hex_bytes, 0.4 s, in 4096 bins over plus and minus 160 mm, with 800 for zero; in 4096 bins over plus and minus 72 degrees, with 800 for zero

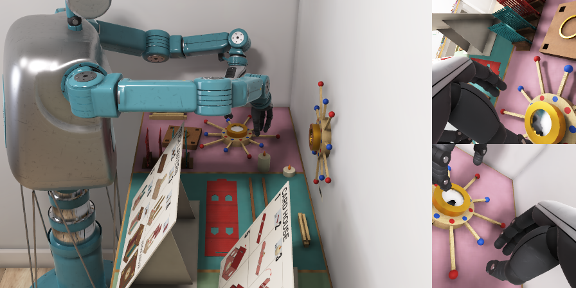R 150 960 1646, -3 100 -3, 45 4 89, 20, tips 16 29 124, 21 64 126, 4 65 125. L 71 950 1765, 24 96 -12, 47 0 88, 80, tips 16 1 125, 21 -94 125, 4 -94 125. Base. Camera 1067, 1 52 85, 100 -1 0

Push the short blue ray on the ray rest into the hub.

800800800800800800C9E8008008008008008008008008008387B268280080080029D800800800800800800800800800800800800
